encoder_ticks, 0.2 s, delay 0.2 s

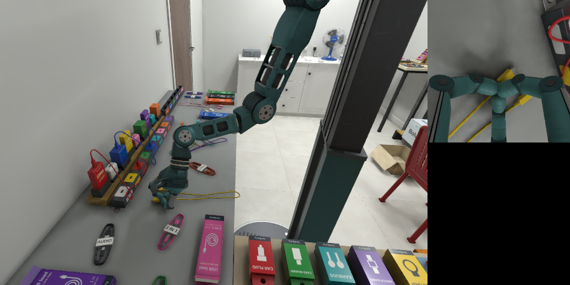R joints -37 12 72 30 -67 68, 431 292 10, 47 9 -88, 62 -75 25, 1, tips 0 -10 136, 5 3 134, -9 5 136. Torso joints 836. Base. Camera 107 762 580, 24 -81 -53, -96 -30 1
1626,2181,2868,2393,1286,2822,1,0,-10,136,5,3,134,-9,5,136,836,0,0,2048

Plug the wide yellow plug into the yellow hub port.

1628,2173,2924,2386,1245,2846,0,0,-5,133,1,1,131,-2,2,131,836,0,0,2048
